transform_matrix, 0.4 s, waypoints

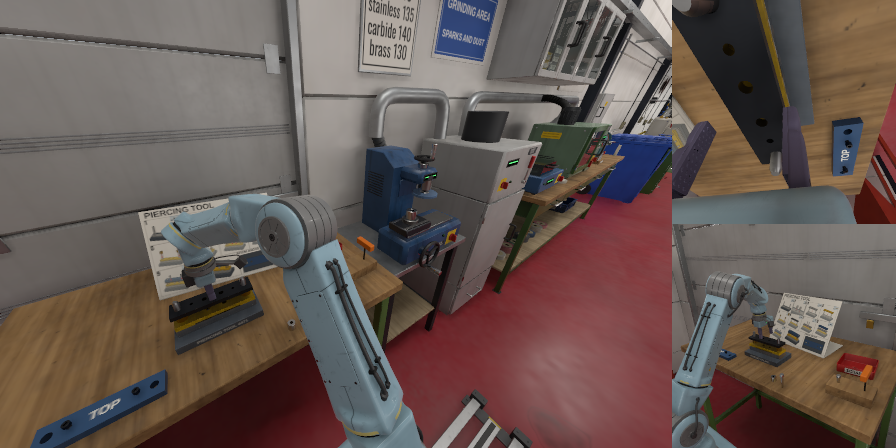R 571 167 129, 1 0 -100, -100 0 -1, 66. Base. Camera 16 134 585, 73 -49 -48, -56 -83 0
matrix: -0.002 -1.000 0.009 0.571 -1.000 0.002 -0.004 0.167 0.004 -0.009 -1.000 0.129; gripper: 0.066
base: 0.000 0.000 0.000

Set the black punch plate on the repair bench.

matrix: -0.002 -1.000 0.009 0.573 -1.000 0.002 -0.004 0.166 0.004 -0.009 -1.000 0.101; gripper: 0.063
